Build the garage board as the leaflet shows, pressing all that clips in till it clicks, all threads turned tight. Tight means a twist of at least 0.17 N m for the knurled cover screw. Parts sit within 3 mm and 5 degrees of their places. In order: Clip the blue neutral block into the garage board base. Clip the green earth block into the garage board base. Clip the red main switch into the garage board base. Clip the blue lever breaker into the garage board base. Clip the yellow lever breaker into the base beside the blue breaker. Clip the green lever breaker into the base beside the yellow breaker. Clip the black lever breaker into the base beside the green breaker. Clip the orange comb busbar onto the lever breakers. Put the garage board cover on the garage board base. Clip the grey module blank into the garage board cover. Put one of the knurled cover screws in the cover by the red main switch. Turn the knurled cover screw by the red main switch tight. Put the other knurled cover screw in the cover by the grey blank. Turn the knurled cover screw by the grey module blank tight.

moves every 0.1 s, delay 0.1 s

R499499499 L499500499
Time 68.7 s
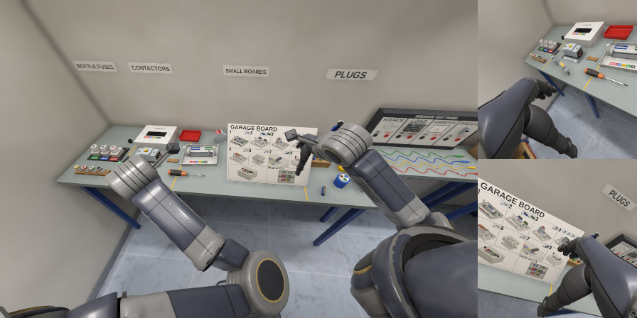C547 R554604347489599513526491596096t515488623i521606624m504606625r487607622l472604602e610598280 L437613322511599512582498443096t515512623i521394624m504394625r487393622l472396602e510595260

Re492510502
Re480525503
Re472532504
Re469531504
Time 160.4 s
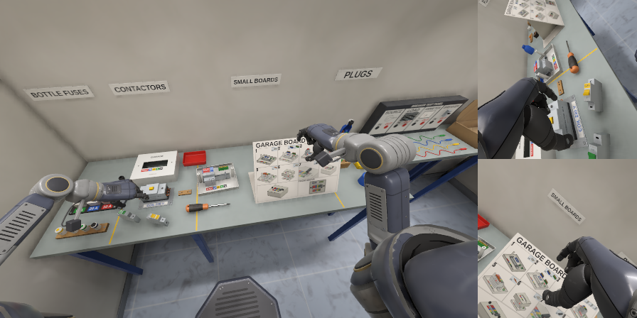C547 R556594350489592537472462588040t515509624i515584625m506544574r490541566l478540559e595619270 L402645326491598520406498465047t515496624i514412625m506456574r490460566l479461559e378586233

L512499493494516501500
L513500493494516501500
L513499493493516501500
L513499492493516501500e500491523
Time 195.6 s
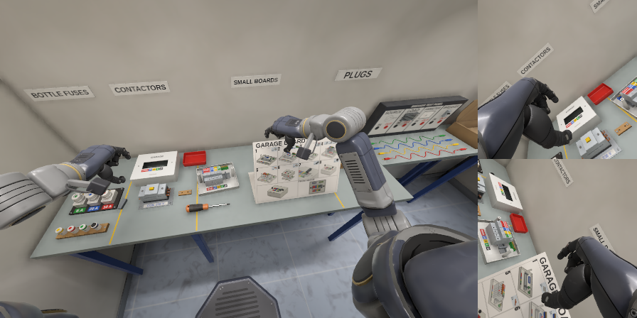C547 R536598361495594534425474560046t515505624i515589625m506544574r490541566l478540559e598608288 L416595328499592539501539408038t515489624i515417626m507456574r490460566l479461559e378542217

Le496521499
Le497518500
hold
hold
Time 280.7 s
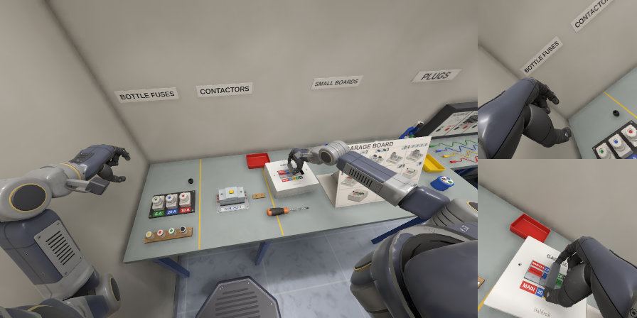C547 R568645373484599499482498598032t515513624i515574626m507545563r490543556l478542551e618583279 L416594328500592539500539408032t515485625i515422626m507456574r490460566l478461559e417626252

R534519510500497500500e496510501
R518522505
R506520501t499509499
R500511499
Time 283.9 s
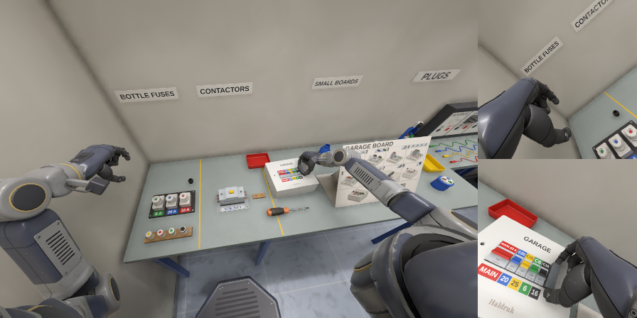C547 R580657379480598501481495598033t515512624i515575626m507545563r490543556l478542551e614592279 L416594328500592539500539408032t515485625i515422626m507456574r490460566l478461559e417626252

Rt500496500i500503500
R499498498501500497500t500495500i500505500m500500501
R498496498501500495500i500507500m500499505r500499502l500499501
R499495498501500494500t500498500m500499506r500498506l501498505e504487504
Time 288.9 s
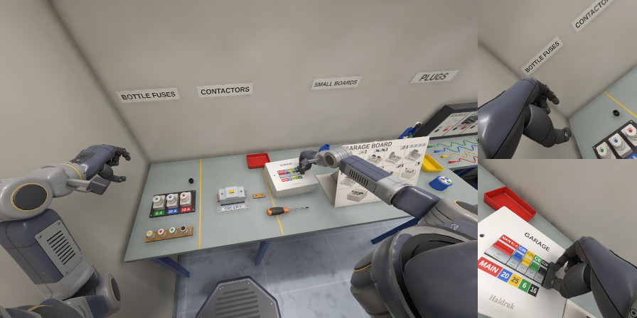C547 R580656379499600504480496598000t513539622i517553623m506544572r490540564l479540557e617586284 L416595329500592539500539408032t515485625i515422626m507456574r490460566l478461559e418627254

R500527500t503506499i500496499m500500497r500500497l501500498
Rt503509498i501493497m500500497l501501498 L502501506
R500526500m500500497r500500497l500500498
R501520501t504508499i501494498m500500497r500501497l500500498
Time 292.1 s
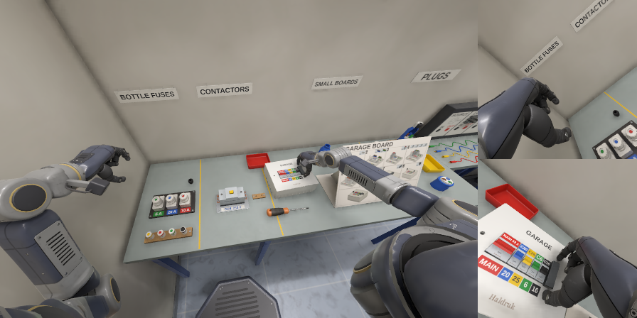C547 R580658378499600502479498598040t515509624i515585625m507543574r490540566l478539559e616585282 L415595328500592539500539408032t515485624i515422626m507456574r490460566l478461559e417627252

R499500499
hold
Rt499503500i500496500
Rt500504500i500495500
Ri500495500
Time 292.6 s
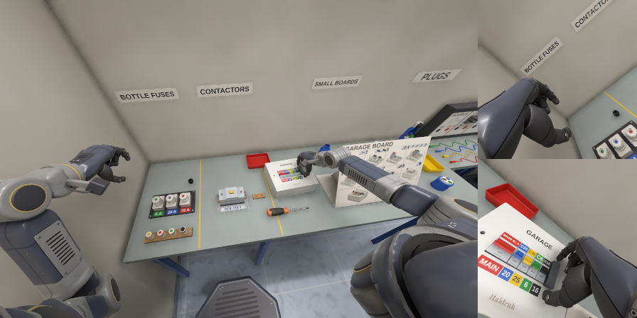C547 R580658378499600502479498598039t515509624i515583625m507543574r490540566l478539559e616585283 L415595328500592539500539408032t515485624i515422626m507456574r490460566l478461559e417626252

Rt500504500i500495500
Rt500504500i500495500
Rt500504500i500495500
Rt500504500i500501500
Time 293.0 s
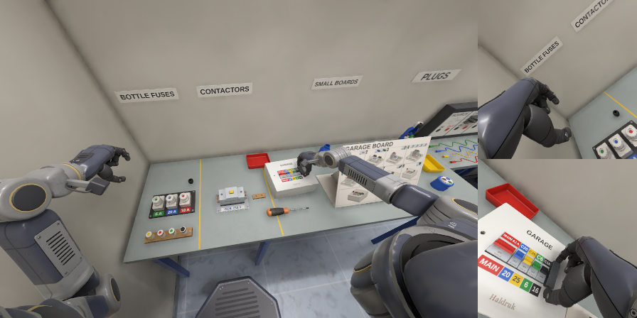C547 R580658378499600502479498598033t515512624i515578625m507543574r490540566l478539559e616585283 L415595328500592539500539408032t515485625i515422626m507456574r490460566l478461559e417626252

Rt500505500i500501500
R500500499
Rt500505500
Rt500502500i500497500
Rt501507499i501492499m500500499r500501499l501500499
Rt501512498i501487498m500500497r500500497l501500497
Rt501514498i501487498
Rt501515498i501487498m500500497r500500497
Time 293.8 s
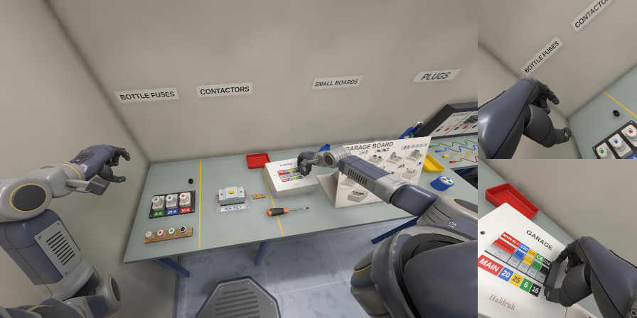C547 R580658378499600502479498598030t515515624i515576625m507543572r491540564l479539557e616585283 L415595328500592539500539408032t515485625i515422626m507456574r490460566l478461559e417626252

Rm500500497r500500497l501501498
Rm500500497l501501498
Rt501514498m500500497r500500497l500500498
Rm500500497l500500498
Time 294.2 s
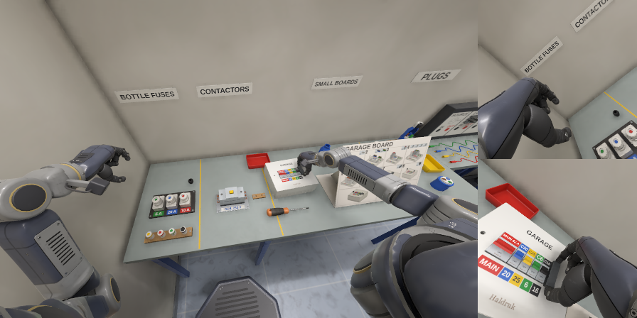C547 R580658378499600502479498598029t515515624i515576625m507543568r491540561l479540554e616585283 L415595328500592539500539408032t515485624i515422626m507456574r490460566l478461559e417626252

R500499499m500500497r499500497l500500498
R500498499
Rm500501498r500501498l500501498
R500497499
R500496499
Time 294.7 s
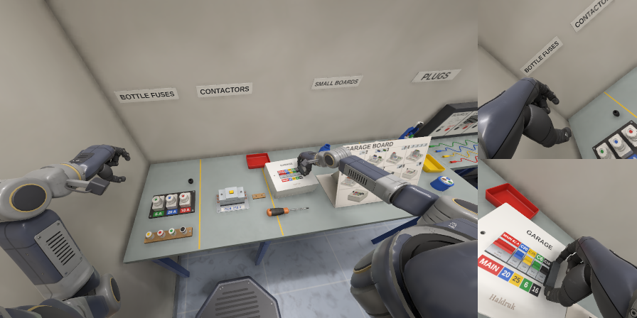C547 R580658378499600502479498598029t515516624i515576625m507544565r490540558l479540552e616585282 L415595328500592539500539408032t515485624i515422626m507456574r490460566l478461559e417626251

Rm500501498r499501499l500501499
hold
hold
R500500499t500507499i501493499m500500501
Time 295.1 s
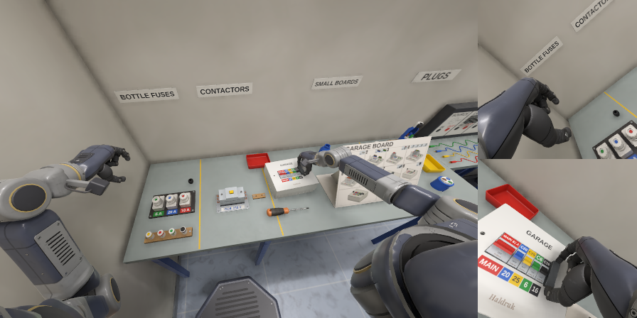C547 R580657378499600502479498598030t515516624i515576625m507545563r490541556l478542551e616585282 L415595328500592539500539408032t515485624i515422626m507456574r490460566l478461559e417626251

R500501499t499500500i499500500r501500500
Rt500498500i500502500l500499500
R499497499t500497500i500503500
R499488499t500497500i500504500
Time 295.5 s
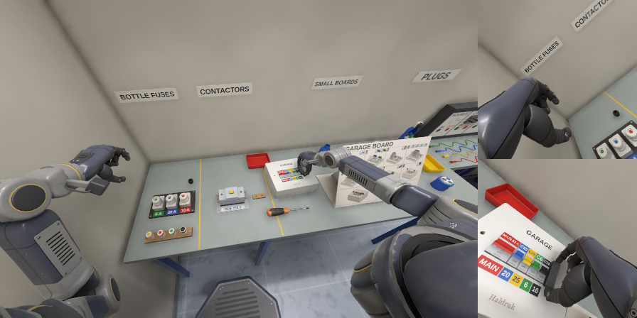C547 R580658378499600502479498598033t515514624i515578625m507545563r491541556l478542551e616585282 L415595328500592539500539408032t515485625i515422626m507456574r490460566l478461559e417626251

R498477498501499500500t500495500i500506500m500499503r500499502l500500501
R493466496504496499500m500499505r499499504l501499503e508484495
R486458494506493498500t500498500m500500506l501498506e509481494
R479459493509490497500m500500506r500500506e508485492
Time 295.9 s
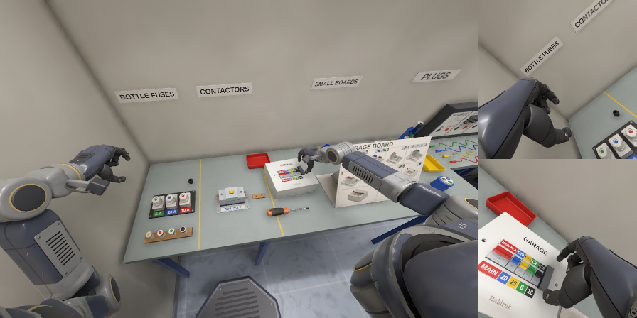C547 R578649378500600505477495597040t515509624i515584625m507544566r491540558l478541552e618581281 L415595328500592539500539408032t515485625i515422626m507456574r490460566l478461559e417626251

R475464492511487496500m500500505e506491491
R472467491511486496500m500499504r500500504l500500502e505492492
R472467491511485497500l500500502e505490493
R471466490510484497500r500500502e504486497
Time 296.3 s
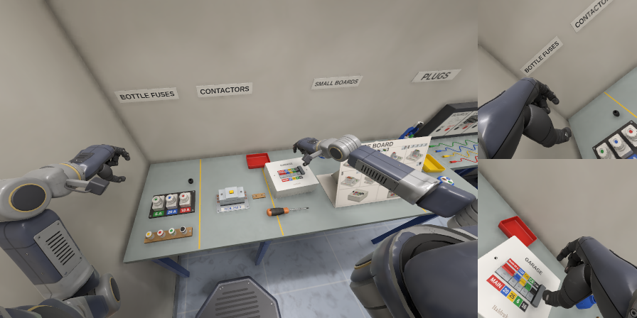C547 R568632376503598521459483590040t515509624i515585625m507544573r491540564l479539557e621576277 L415594328500592539500539408032t515485625i515422626m507456574r490460566l478461559e417626252

R469463490508484497500r500500501l500500502e502481503
R466461491506483497500e500475509
R465460491504482497500
R467461491502483497500
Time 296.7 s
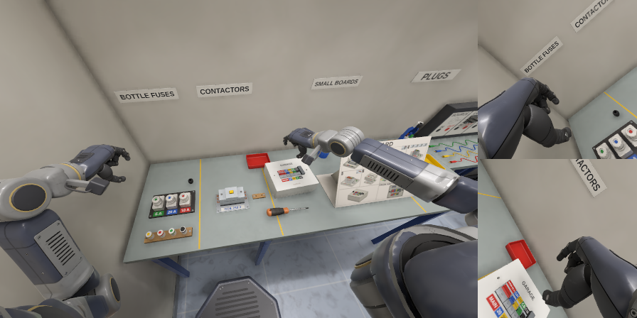C547 R555616372501594533438475574040t515509624i515585625m507543574r490540566l478539560e622567278 L415594328500592539500539408032t515485624i515422626m507456574r490460566l478461559e417626252

R470465492500485497500
R477473494500488498500
R485481495500492499500
R493490497500496500500
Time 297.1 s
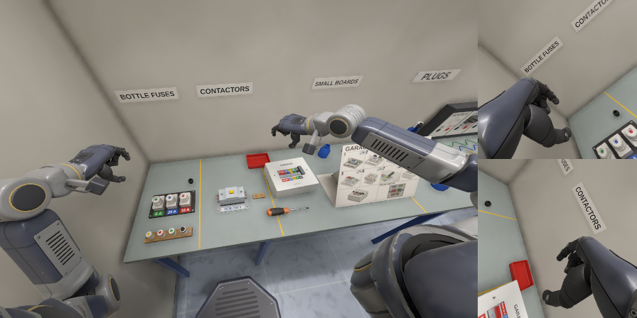C547 R542601369498594535421477557040t515509624i515585625m507543574r490540566l478539560e620559283 L415594328500592539500539408032t515485625i515422626m507456574r490460566l478461559e417626252

R498497498
hold
hold
R500499499
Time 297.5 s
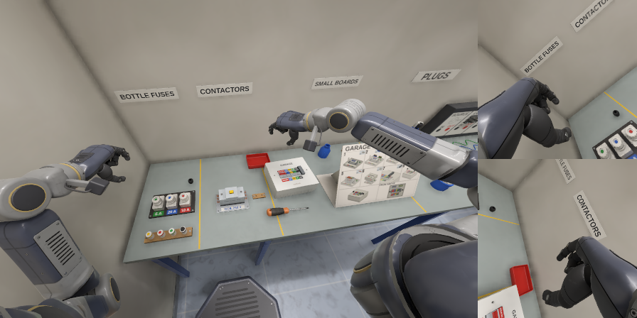C547 R540599369497594535419477555040t515509624i515585625m507543574r490540566l478539560e620559284 L415594328500592539500539408032t515485625i515422626m507456574r490460566l478461559e417626252

hold
B500499500
B500496501
B499492502
B499487502
B499482503
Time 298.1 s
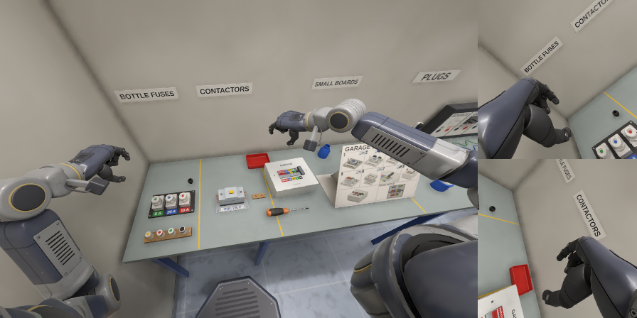C547 R541599369497594535419477555040t515509624i515585625m507543574r490540566l478539560e621559284 L416595328500592539500539408032t515485624i515422626m507456574r490460566l478461559e418626252

B499478504
B498474505
B498470505
B498466506
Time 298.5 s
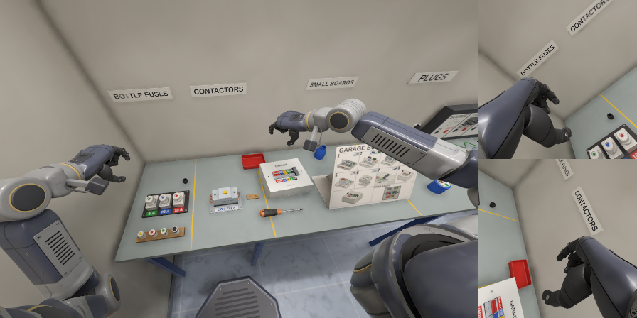C547 R540599369497594535419477555040t515509624i515585625m507543574r490540566l478539560e620559284 L416594328500592539500539408032t515485625i515422626m507456574r490460566l478461559e417626252

B497463507
B497459508
B497455508
B497451509
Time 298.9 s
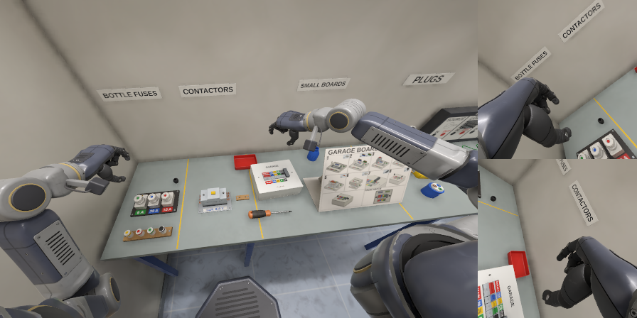C547 R541599369497594535419477555040t515509624i515585625m507543574r490540566l478539560e620559284 L416594328500592539500539408032t515485624i515422626m507456574r490460566l478461559e418626252

B497449510
B497446510
B497443510
B496440511
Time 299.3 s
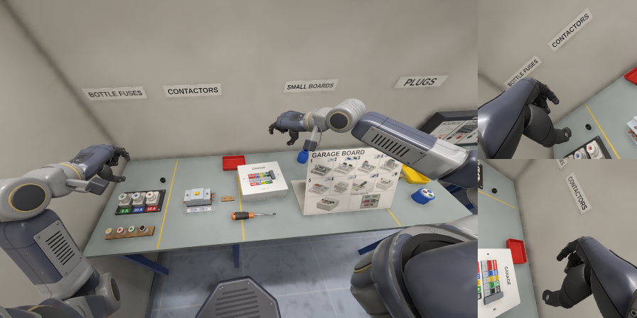C547 R540599369497594535419477555040t515509624i515585625m507543574r490540566l478539560e620559284 L415594328500592539500539408032t515485625i515422626m507456574r490460566l478461559e417626252

B496438511
B496437511
B496435512
B496433513
